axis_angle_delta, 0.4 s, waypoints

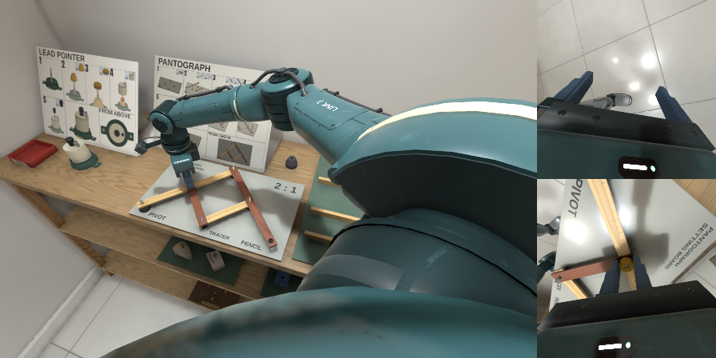R 581 -282 897, 0 0 -100, 90 -44 0, 24. L 200 255 547, -31 47 -82, 92 -6 -39, 110. Base. Head -48 46. Camera 82 -60 1426, 46 -52 -72, -75 -66 0

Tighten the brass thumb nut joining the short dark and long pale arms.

right position: 0.0 0.0 0.0; rotation: 0.00 0.00 -1.00 50.9; gripper: 0.0
left position: 0.0 0.0 0.0
base: 0.0 0.0 0.0
